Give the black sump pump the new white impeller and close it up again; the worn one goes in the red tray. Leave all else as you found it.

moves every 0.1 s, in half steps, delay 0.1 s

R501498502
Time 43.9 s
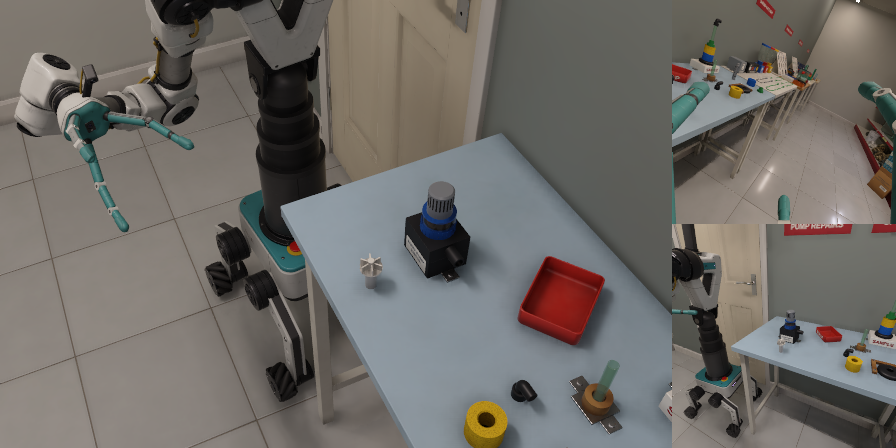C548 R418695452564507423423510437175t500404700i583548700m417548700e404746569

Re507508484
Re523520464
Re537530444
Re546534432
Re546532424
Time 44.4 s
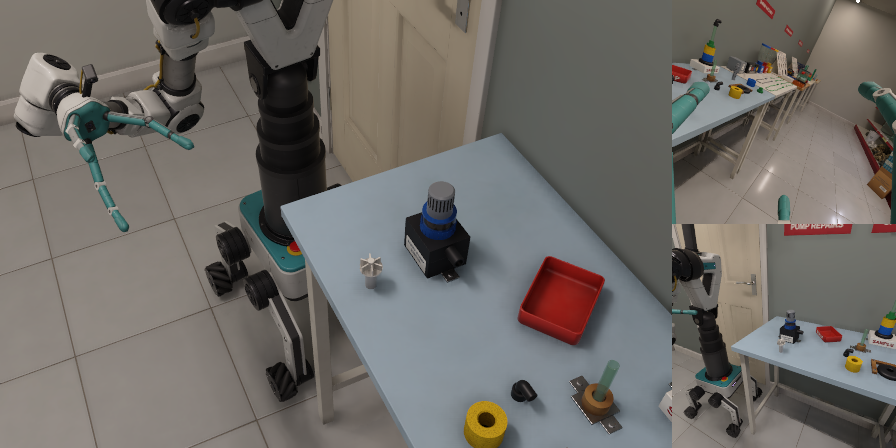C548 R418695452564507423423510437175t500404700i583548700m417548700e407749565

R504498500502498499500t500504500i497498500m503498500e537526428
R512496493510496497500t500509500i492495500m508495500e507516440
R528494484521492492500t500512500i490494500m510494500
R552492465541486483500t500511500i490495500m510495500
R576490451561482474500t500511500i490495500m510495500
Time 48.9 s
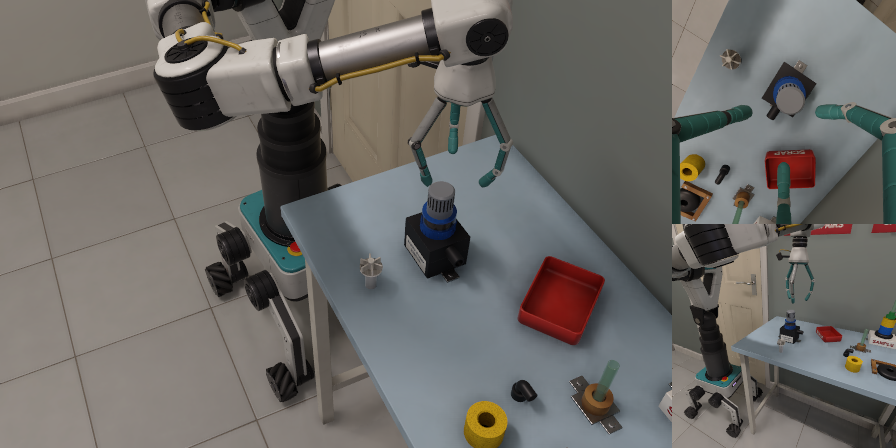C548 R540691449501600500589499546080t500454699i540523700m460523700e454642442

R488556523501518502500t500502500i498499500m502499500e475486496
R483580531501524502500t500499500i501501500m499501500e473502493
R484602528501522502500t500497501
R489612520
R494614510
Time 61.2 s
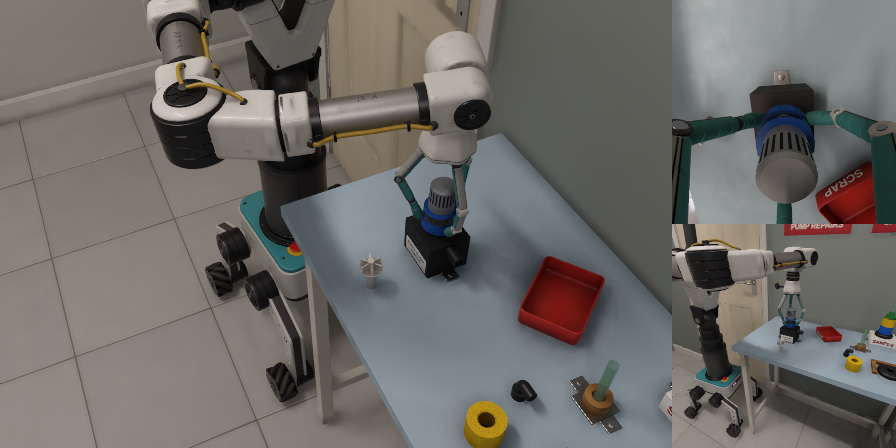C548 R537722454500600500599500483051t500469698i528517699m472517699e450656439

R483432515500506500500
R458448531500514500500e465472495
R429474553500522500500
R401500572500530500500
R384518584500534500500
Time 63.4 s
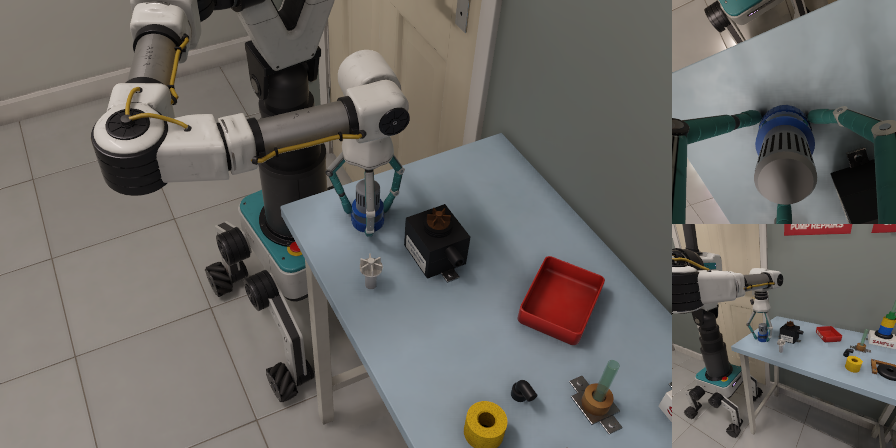C548 R508742475500600500589500454061t500464698i532519700m468519699e428666437

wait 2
R501482502t500495500i505502500m496503500
R501464502
R501428502
R500398504i501501500
R504376502m499500500
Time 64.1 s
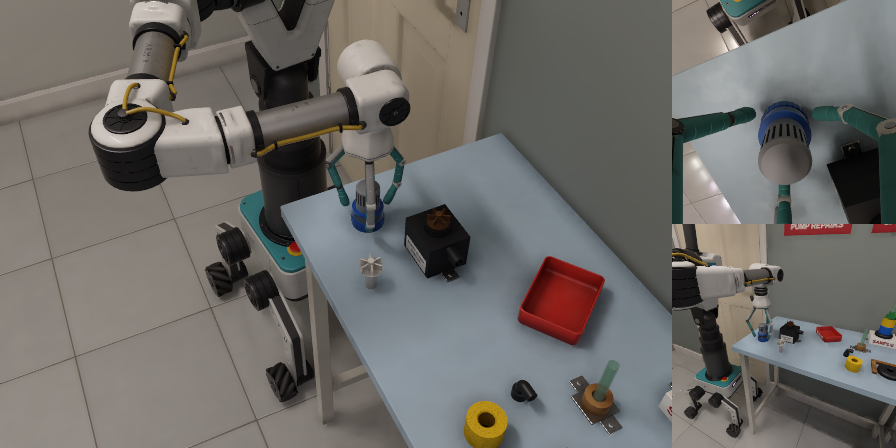C548 R508736474500600500589500454071t500458699i537521700m464521699e428664437

R508374498501502502500
R529396483501504502500e517448502
R554428466500508500500t500503500i497498500m502499500e534460503
R584458446500512500500t500508500i493496500m507496500e553474504
R606476431500516500500t500512500i489494500m510494500
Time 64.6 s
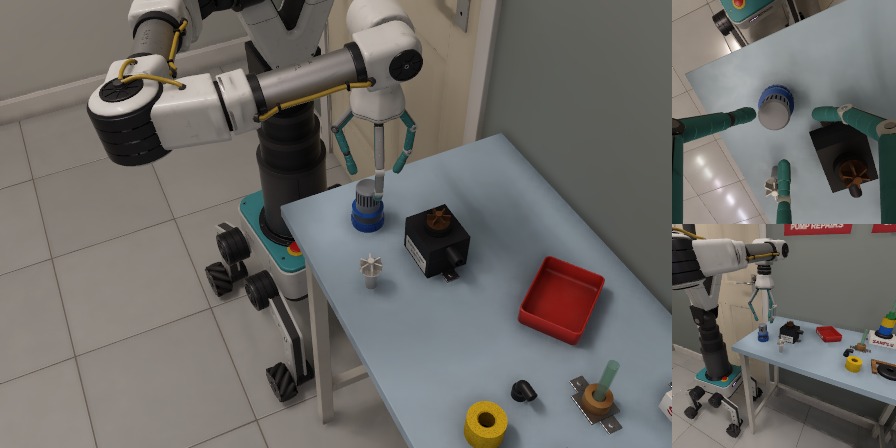C548 R513715471500600500588500452069t500460699i535520700m464521699e431653437

R615486423500518500500t500512500i489494500m510494500
R612490425498518501500t500502500i496498499m503498500
R589492439497514499500t500510498i487492496m513492497
R564494458497510499500t500502500i498499500m503498500
R535494477t500508498i491495498m508495498
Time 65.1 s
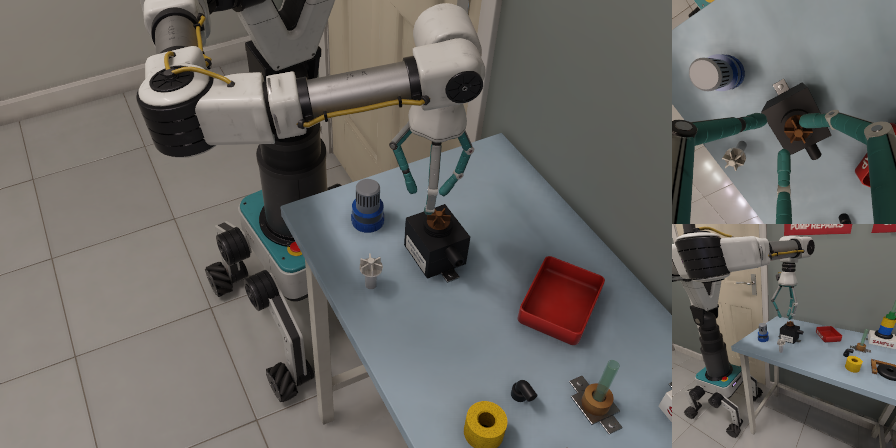C548 R534713456499600501582501443034t500475698i519511697m480512698e447651439

R517496490t500498501i504502502m496502502
Rt500498501
hold
Rm499501500
Ri501501500
R500508504
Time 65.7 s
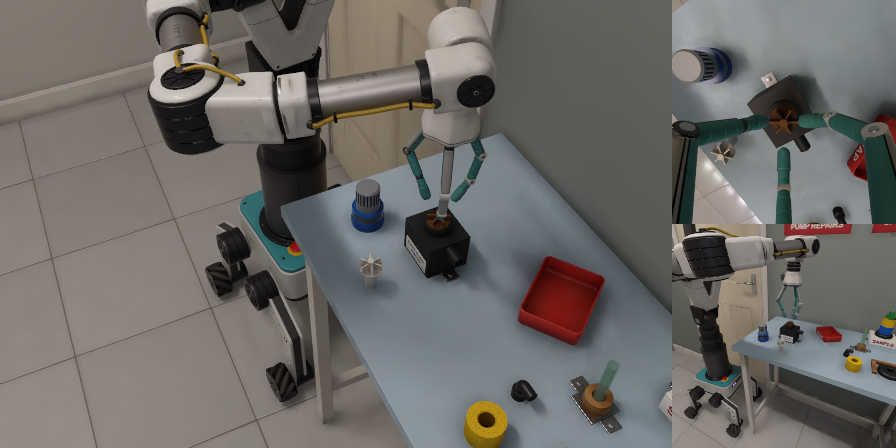C548 R537713454500600500581500441039t500474699i522513699m477513699e450651439

R500526504499500498500
R500540504t500501500i499499500m501500500
R499544503t500510497i488493496m512493496
R499536503t500502500i498499500m501499500
Rt500507499i492495498m508495498
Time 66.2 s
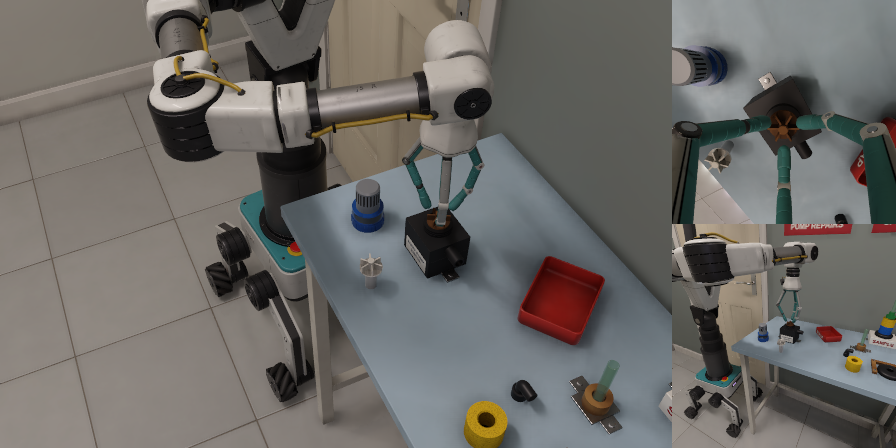C548 R537719454500600500581500441026t500480698i516509697m484510697e449653439

Rt500497502i504502502m496502502
hold
Rt500502501i500500502m500500502
hold
Rt500505500i496498500m504498500
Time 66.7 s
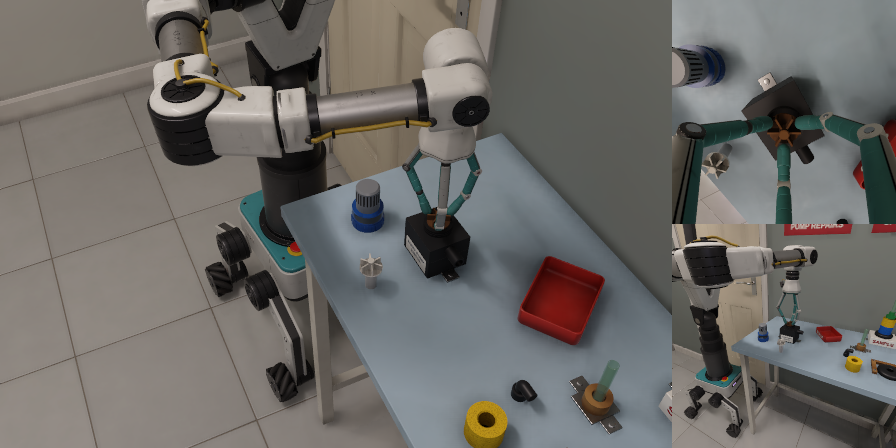C548 R537721454500600500581500441027t500481700i517510700m483510699e449655439

Rt500505500i495497500m505497500
Rt500505500i495497500
Rt500505500i496497500m504498500
Rt500505500i499499500m505497500
Rt500501500
Rt500503499i497498499m502498499
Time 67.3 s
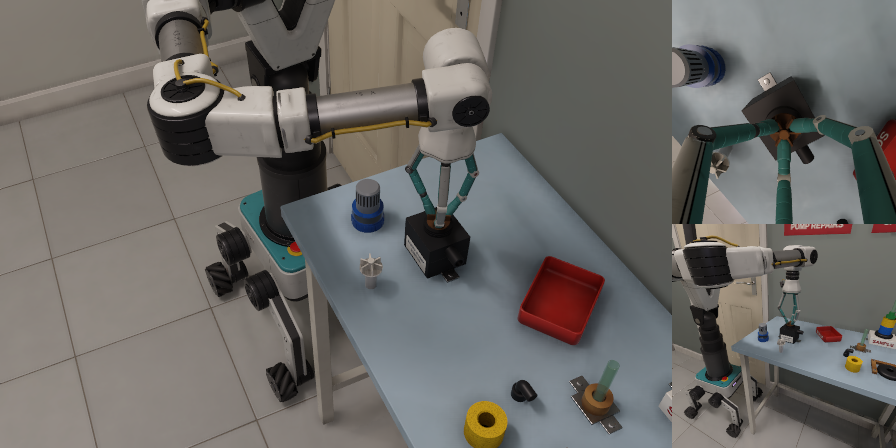C548 R537721454500600500581500441014t500487700i512507700m489507701e449655439

Rt500516493i480488491m518489491
Rt500530486i463479480m535480480
Rt500538481i455474471m545474471
Rt500536482
Rt500534483
Ri457474473
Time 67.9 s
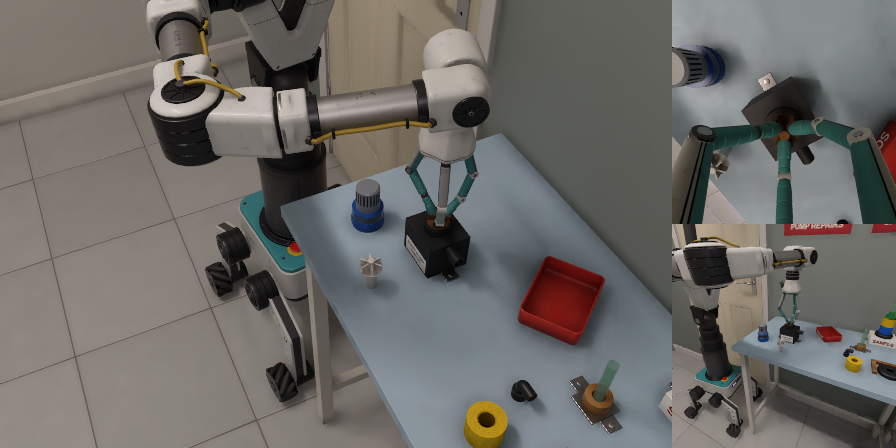C548 R537721454500600500581500441006t500492698i508506698m491506698e449655439

Rt500531486i461475476m540476476
Rt500523490i469480483m531481483
hold
Rt500524490
hold
hold
R500494504
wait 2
R500486504
R500476504
R500466504t500526489i467478481m533480481
R499458503t500529487i463476478m537478478
R499444503t500533485i459474474m541476474
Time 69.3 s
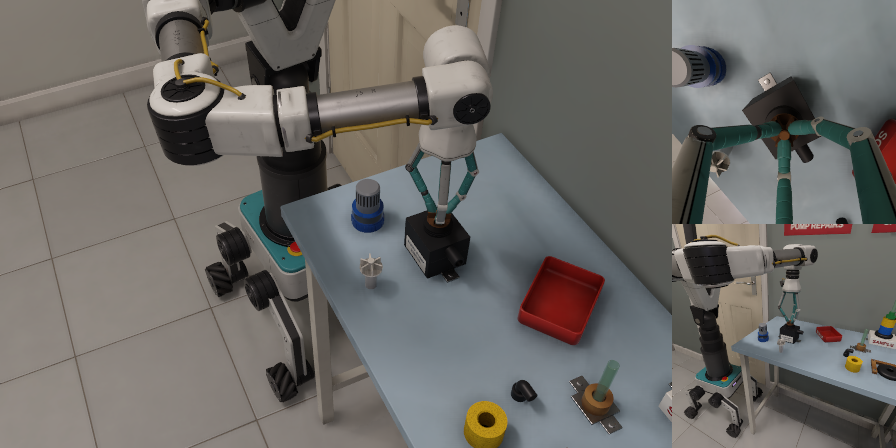C548 R537719454500600500581500441007t500491698i508506699m491506699e449654439

R502424503t500534483i457473472m543474472
R505402501498504497500
R514404496496510493500
R530442485491524484500
R553488471488538475500
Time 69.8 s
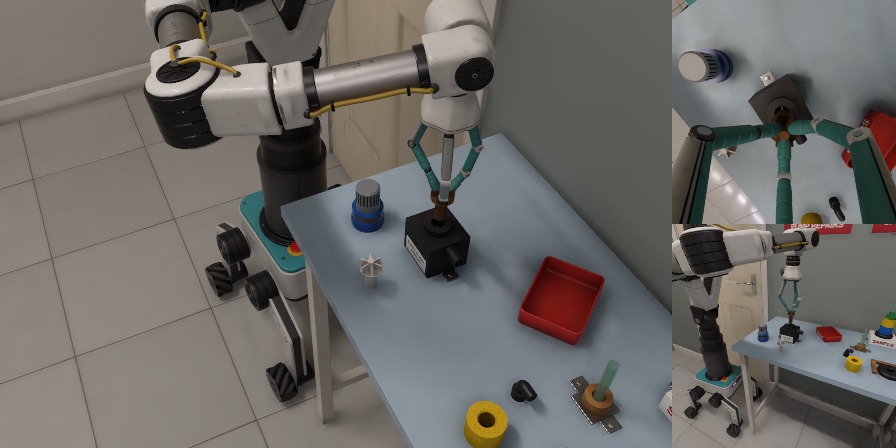C548 R537705454502600499580498440006t500491698i508505698m492505698e450647440

R575514461483554463500
R590526452482566453500
R600532446483572443500e493524495
R606540443489574437500
R606548443493570432500
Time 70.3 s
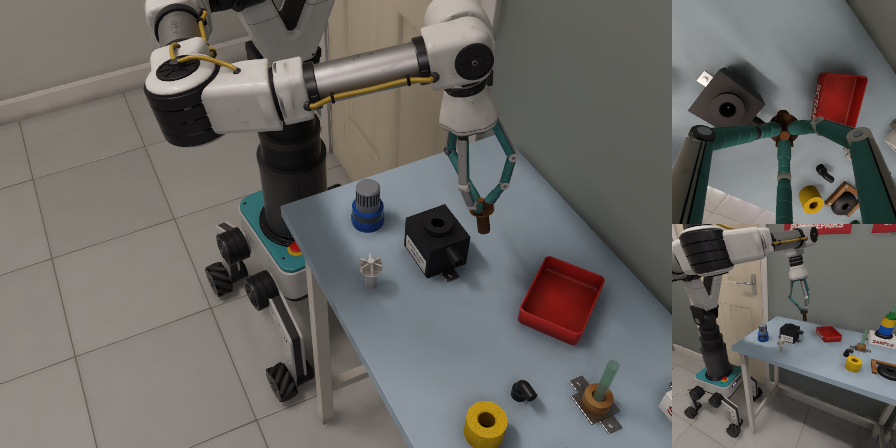C548 R553706445523596484550474418006t500491698i508505698m492505698e450648440

R604554444496568430500
R595554449500558433500
R584550458501548439500
R563538470502534452500
R543526479503524466500
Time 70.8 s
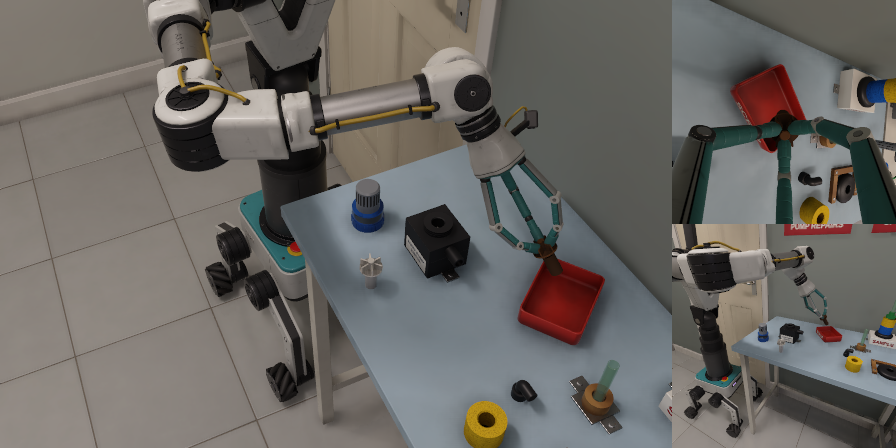C548 R574715432551578464495462408006t500491698i508505698m492505698e450659439

R524514490
Rt500526489i465477479m535479479
Rt500523491i470480483m531481483
R501498502499500498500
hold
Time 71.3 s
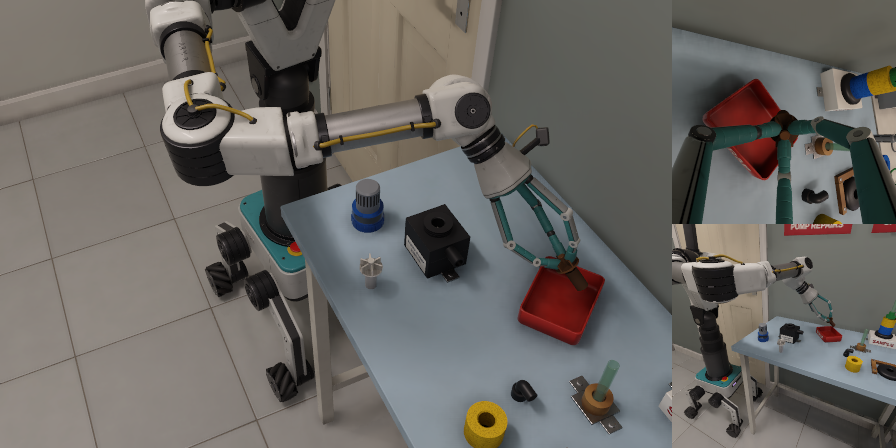C548 R581718428558571460480465409007t500491698i509505699m492505698e451664439

hold
R501508502
R501520502
R503542501498502501500
R503556501
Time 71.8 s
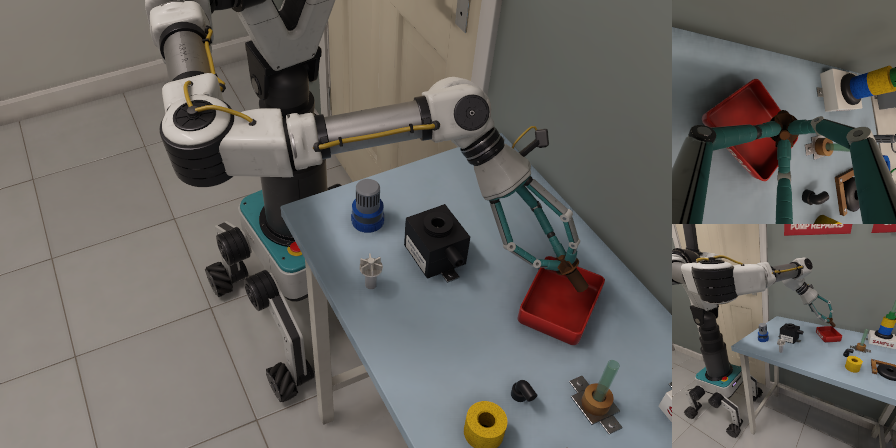C548 R581720428559570460479465409007t500491698i509505699m492505698e451665439

R504558502
R502550503
R500538504
R499528503500500500500t500518493i476484488m524485488
R499518503t500506498i492494497m508495497
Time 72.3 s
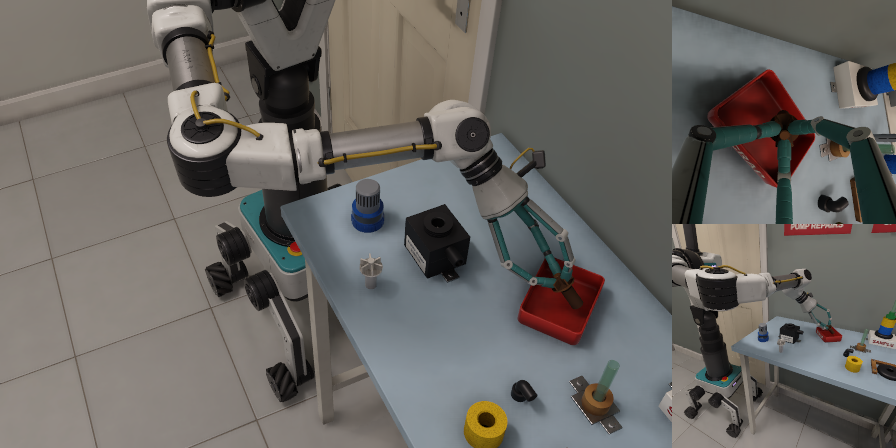C548 R581730428558570459479464409007t500491698i509505699m492505698e452671440

Rt500499500i501500500m499500500
Rt500499500i501501500m499501500
Rt500499500i501501500m499501500
Rt500498500i502501500m498501500
Rt500494500i506503500m495503500
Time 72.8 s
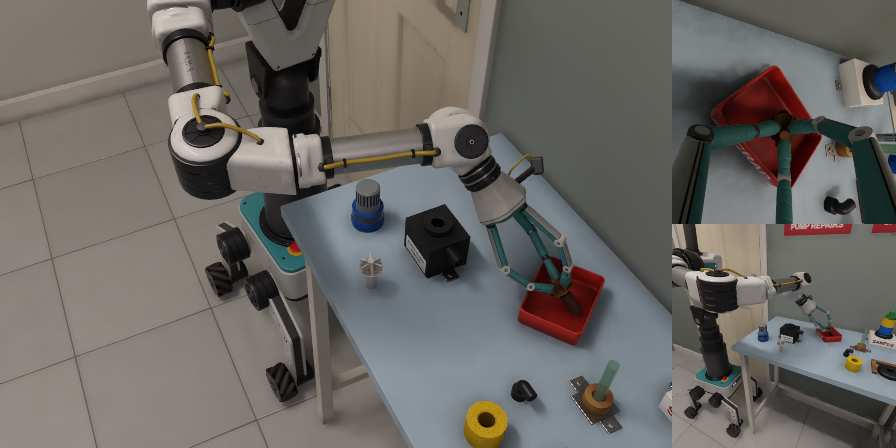C548 R581733428558570459479464409011t500488699i510506699m490506699e452672440

Rt500492500i507504500m493504500
Rt500492500i506504500m493504500
Rt500497501i502501501m497501501
hold
Rt500507498i491494497m510494497
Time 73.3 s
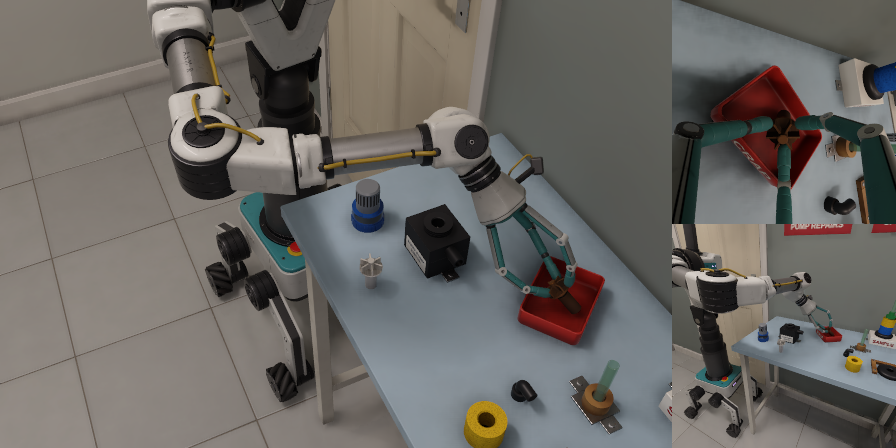C548 R581733428558570459479464409030t500479699i518511699m481511699e452672440

Rt500501500i499500500m501500500
Rt500503500i496498499m505498499
Rt500503500i497498499m503498499
Rt500503499i497498499m503498499
hold
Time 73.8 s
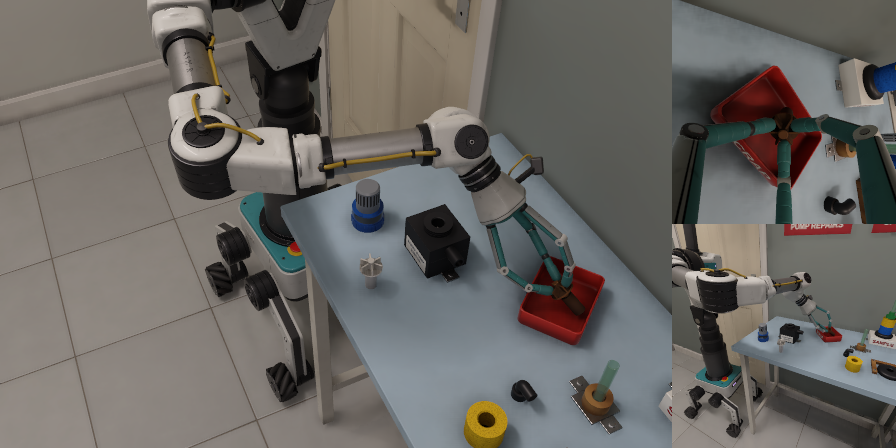C548 R581733428558570459479464409017t500484699i512507698m487507698e452672440

Rt500495501i506504502m494504502
hold
R501500502
hold
hold
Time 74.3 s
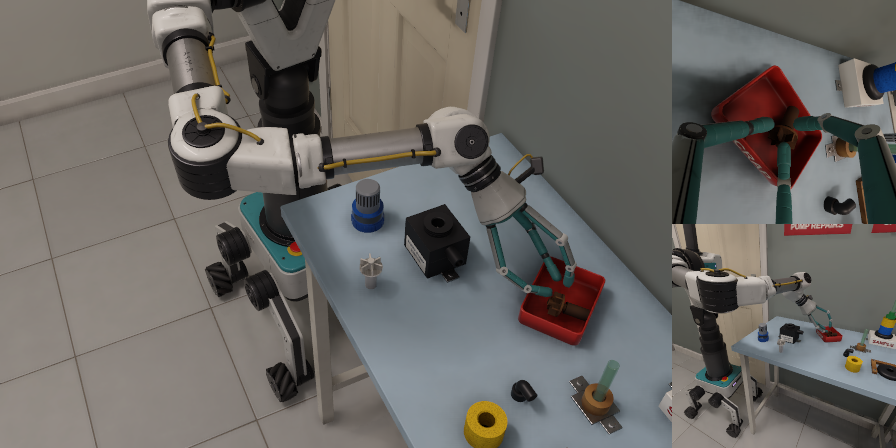C548 R581733428558570459479464409026t500480699i516510699m483510699e452672440

R493486508t500494500i505503500m495503500
R485470514i506503500m494503500
R474450520501500502500t500495500
R460436523500498504500
R439420522500490516500
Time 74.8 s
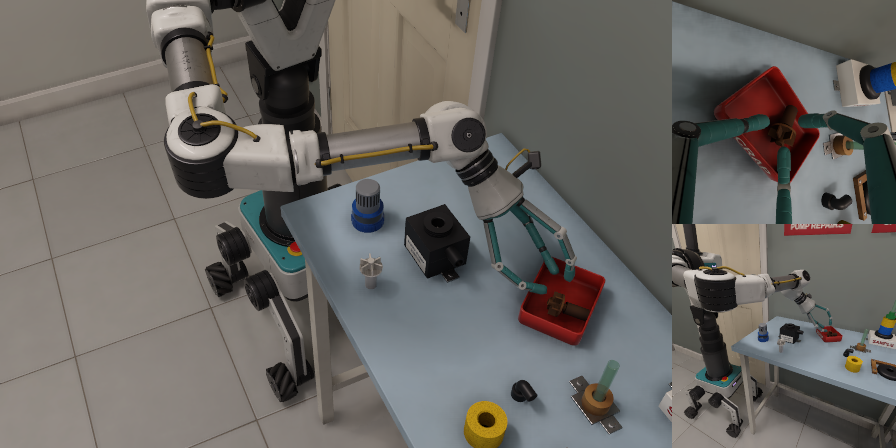C548 R579729429558570459479464409038t500474699i522513700m478513700e450670440

R413414518501482530500
R385430514505472548500
R364458512509462559500
R348482513513454566500
R338494512517448569500
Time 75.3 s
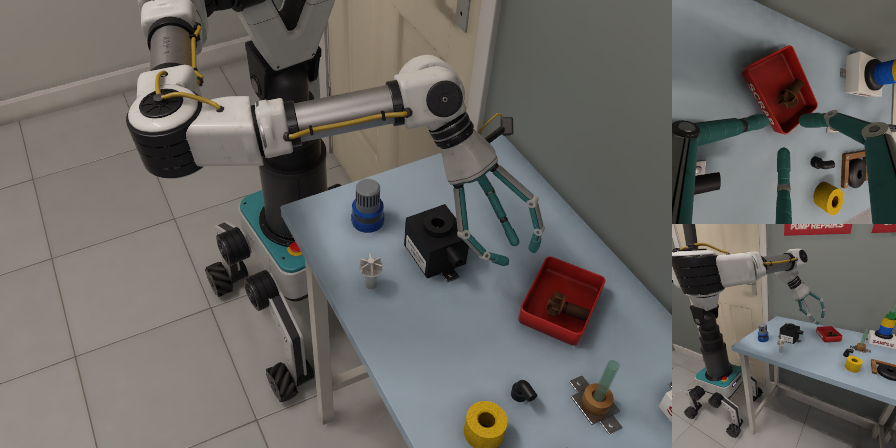C548 R561717433546582467498463407040t500474699i523513700m477513700e440658437

R333498512522444569500
R333500512525442566500
R342508511527446558500
R355514510526456548500
R388518510518470531500
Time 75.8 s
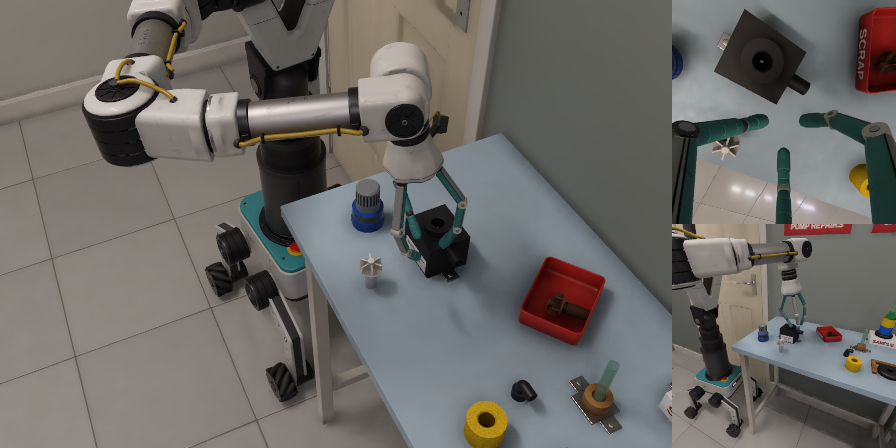C548 R526718436513599491545486412040t500474699i523513700m477513700e428653437

R419518508
R453512507
hold
hold
hold
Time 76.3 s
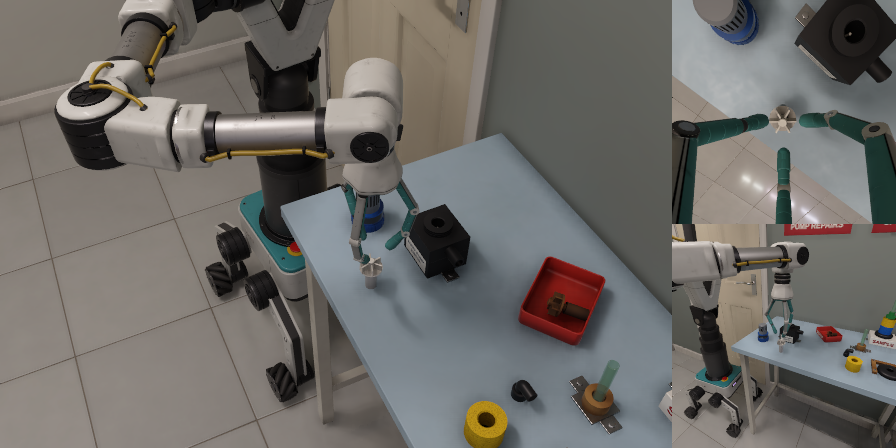C548 R509721438501600500557499418040t500474699i523513700m477513700e420655438

hold
R502508503
R501520502499500503500
R503536501
R503546501t500502500i497499500m503499500
R501544502i496498499m504498499
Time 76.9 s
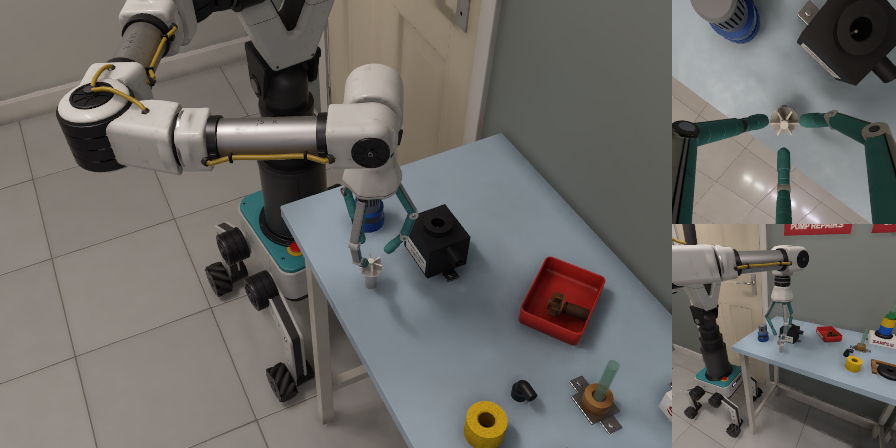C548 R509724438500600500557500418040t500474699i523513700m477513700e420656438

R499536503t500509498i488493497m512493497
Rt500500501i499499500m501500500
R501508502t500507499i492495498m508495498
Rt500498501i505503502m495503502
Rt500502500i500500501m500500501
